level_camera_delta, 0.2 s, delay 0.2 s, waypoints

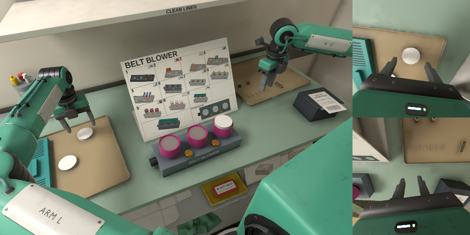R 335 490 662, 0 100 -1, 83 0 56, 34. L -380 548 527, 1 100 0, 92 -1 40, 78. Base. Camera 610, -3 70 71, 100 4 0

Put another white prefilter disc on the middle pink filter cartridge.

R500500500500500500500 L497512503500500501500 B500499501
